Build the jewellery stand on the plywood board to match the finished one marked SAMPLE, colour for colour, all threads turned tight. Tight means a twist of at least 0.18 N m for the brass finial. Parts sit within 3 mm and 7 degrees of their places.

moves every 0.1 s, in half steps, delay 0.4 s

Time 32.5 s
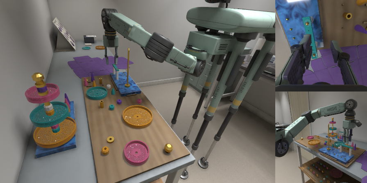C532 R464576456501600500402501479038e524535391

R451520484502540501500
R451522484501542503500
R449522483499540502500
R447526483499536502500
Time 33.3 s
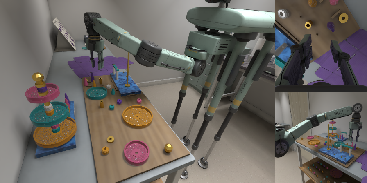C532 R443583449501600500407501536038e515543398

hold
hold
hold
hold
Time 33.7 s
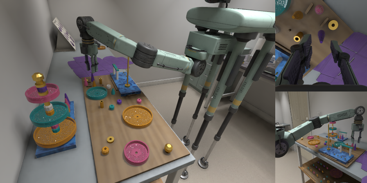C532 R436587447501600500412501547038e511547402

R500512500
R500526500
R500548500
R500560500
R500558500
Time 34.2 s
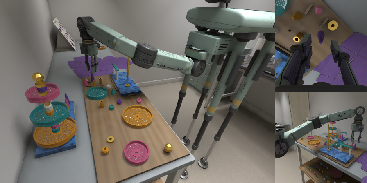C532 R436587447500600500412500547038e511547402

R502550501
R500534500
R500522500
hold
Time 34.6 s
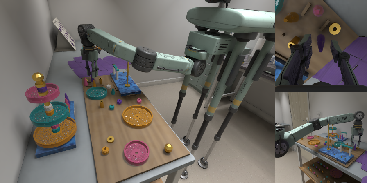C532 R436597447501600500412501547038e511551400

hold
R500500500499500502500
hold
hold
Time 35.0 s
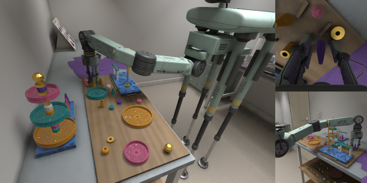C532 R437604447500600500412500547038e511555398

hold
R500500500500500500471
hold
hold
